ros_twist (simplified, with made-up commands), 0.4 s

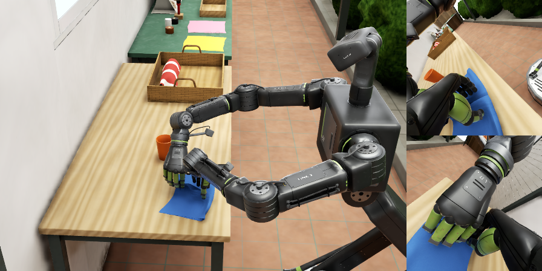R 575 -25 46, -1 0 -100, 13 99 0, 0, tips 16 33 124, 21 48 125, 5 47 125, -13 47 122, -27 49 109. L 491 -12 34, -1 -3 -100, 12 99 -3, 43, tips 15 -18 124, 21 -76 125, 4 -76 125, -13 -77 121, -27 -78 109. Base. Camera 476 1349 1061, 1 -86 -51, -100 -2 1

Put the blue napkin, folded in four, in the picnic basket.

right_twist: {linear: {x: 0.000, y: 0.000, z: 0.000}, angular: {x: 0.00, y: 0.00, z: 0.00}}
right_gripper: {position: 0.000}
right_thumb: {thumb_x: 0.000, thumb_y: 0.000, thumb_z: 0.000}
right_index: {index_x: 0.000, index_y: 0.000, index_z: 0.000}
right_middle: {middle_x: 0.000, middle_y: 0.000, middle_z: 0.000}
right_ring: {ring_x: 0.000, ring_y: 0.000, ring_z: 0.000}
right_little: {little_x: 0.000, little_y: 0.000, little_z: 0.000}
left_twist: {linear: {x: 0.000, y: 0.000, z: -0.028}, angular: {x: 0.00, y: 0.00, z: 0.00}}
left_gripper: {position: 0.043}
left_thumb: {thumb_x: 0.000, thumb_y: 0.000, thumb_z: 0.000}
left_index: {index_x: 0.000, index_y: 0.000, index_z: 0.000}
left_middle: {middle_x: 0.000, middle_y: 0.000, middle_z: 0.000}
left_ring: {ring_x: 0.000, ring_y: 0.000, ring_z: 0.000}
left_little: {little_x: 0.000, little_y: 0.000, little_z: 0.000}
cmd_vel: {linear: {x: 0.000, y: 0.000}, angular: {z: 0.000}}
